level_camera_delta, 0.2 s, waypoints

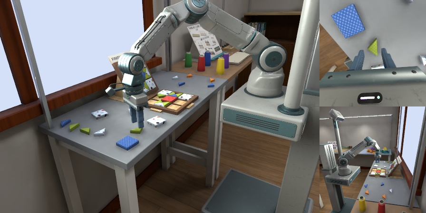R -102 415 779, 1 100 0, -55 1 84, 43. Base. Camera 1300, -2 41 91, 100 4 0

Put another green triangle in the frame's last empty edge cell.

R500508499500500501500
